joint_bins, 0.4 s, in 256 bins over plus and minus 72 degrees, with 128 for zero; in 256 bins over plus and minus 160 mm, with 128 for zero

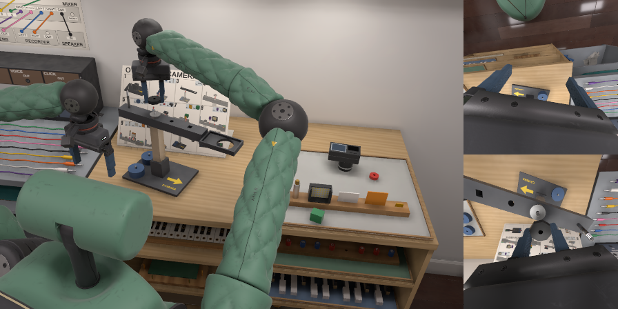R joints 116 -3 -87 72 -66 98 -133, 695 308 294, 0 0 -100, -52 85 0, 38. L joints 139 72 -100 141 129 -101 72, 393 301 237, 0 0 -100, 0 100 0, 110. Torso joints 472. Base. Camera -276 -446 966, 72 36 -59, 45 -89 2

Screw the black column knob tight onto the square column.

127 131 129 136 129 127 132 65 128 128 128 128 128 128 128 255 128 128 128 128
